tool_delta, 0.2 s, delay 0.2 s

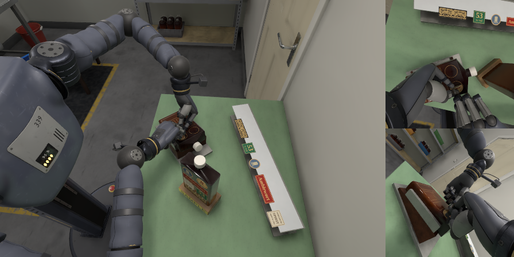R -69 611 417, 48 83 29, 29 -45 84, 0, tips 21 44 81, 17 50 125, 6 44 75, -10 40 66, -22 39 60. L -54 606 446, -35 59 -72, -57 -75 -34, 0, tips 15 -35 125, 17 -53 126, 6 -45 63, -10 -43 56, -21 -42 51. Camera 726, -2 80 60, 100 3 0

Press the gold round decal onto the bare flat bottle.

R500494509502500500500t500500500i502488496m500500500r500499500l500499501 L502497499500500500500t501500500i500500500m500500500r500500500l500500500
